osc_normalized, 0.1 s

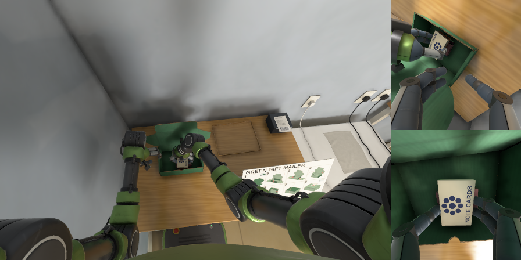R 474 29 61, -1 0 -100, 1 -100 0, 56, tips 0 -36 145, 12 38 146, -12 36 147. L 460 168 165, 18 -38 -91, -40 82 -42, 35, tips 0 27 146, 12 -26 147, -12 -25 147. Base. Camera 100 -6 1023, 51 -5 -86, -10 -99 0

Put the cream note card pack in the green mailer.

[0.000, 0.000, 0.000, 0.000, 0.000, 0.000, 0.02, 0.000, -0.014, 0.001, 0.000, 0.013, 0.001, 0.000, 0.012, 0.001, 0.000, 0.000, 0.000, 0.000, 0.000, 0.000, 0.44, 0.000, 0.000, 0.000, 0.000, 0.000, 0.000, 0.000, 0.000, 0.000, 0.000, 0.000, 0.000]
